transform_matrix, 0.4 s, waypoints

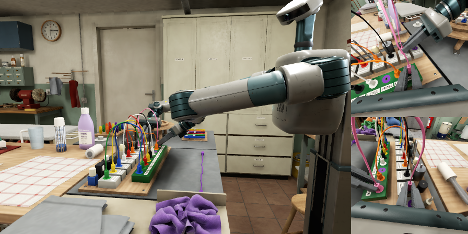R 770 -199 61, 19 76 -62, 97 -24 1, 12. L 659 -184 61, 76 -19 -62, -24 -97 0, 12. Base. Camera 405 964 387, 14 -98 -16, -99 -15 0
right matrix: 0.148 0.970 0.193 0.770 0.606 -0.243 0.758 -0.199 0.782 0.005 -0.623 0.061; gripper: 0.012
left matrix: 0.602 -0.236 0.763 0.659 -0.146 -0.972 -0.186 -0.184 0.785 0.001 -0.619 0.061; gripper: 0.012
base: 0.000 0.000 0.000

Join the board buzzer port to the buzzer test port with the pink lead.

right matrix: 0.157 0.970 0.188 0.771 0.613 -0.245 0.751 -0.201 0.774 -0.003 -0.633 0.063; gripper: 0.027
left matrix: 0.612 -0.236 0.755 0.658 -0.150 -0.972 -0.183 -0.184 0.777 -0.002 -0.630 0.059; gripper: 0.022
